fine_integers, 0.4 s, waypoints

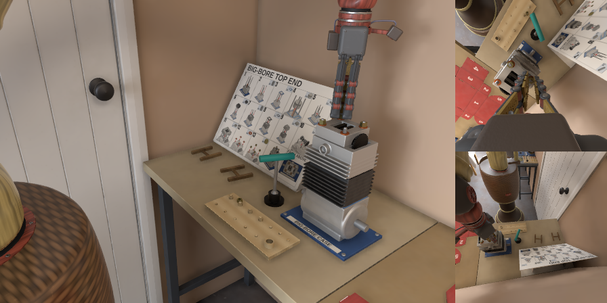R 723 -228 284, -1 0 -100, 91 42 0, 12. Base. Camera -58 -507 562, 71 54 -44, 61 -79 0
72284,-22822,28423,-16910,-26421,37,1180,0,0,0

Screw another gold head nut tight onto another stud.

72310,-22855,28443,-26682,-16474,-2,699,-34,36,2
